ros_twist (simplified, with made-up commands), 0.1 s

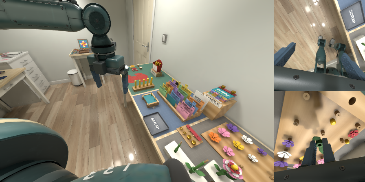R 389 -510 71, 4 35 -93, -99 12 1, 16. L 353 222 341, 0 0 -100, 0 -100 0, 110. Base. Camera 110 29 551, 74 27 -62, 34 -94 0

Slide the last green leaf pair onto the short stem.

right_twist: {linear: {x: -0.014, y: 0.110, z: 0.060}, angular: {x: -0.05, y: 0.02, z: 0.69}}
right_gripper: {position: 0.015}
left_twist: {linear: {x: 0.000, y: 0.000, z: 0.000}, angular: {x: 0.00, y: 0.00, z: 0.00}}
left_gripper: {position: 0.110}
cmd_vel: {linear: {x: 0.000, y: 0.000}, angular: {z: 0.00}}
